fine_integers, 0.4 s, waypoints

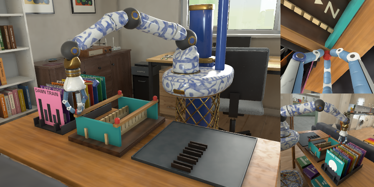R 628 -248 138, 0 0 -100, 100 1 0, 19, tips 0 -17 145, 15 8 145, -16 9 146. Base. Camera 1284 512 502, -79 -53 -30, -54 84 -4
62824,-24752,13780,22065,22327,36,1875,0,-1737,14537,1459,794,14543,-1555,936,14568,0,0,0

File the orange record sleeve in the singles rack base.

62865,-24748,20013,22061,22327,40,1931,0,-1819,14629,1522,830,14610,-1449,887,14642,-13,0,0
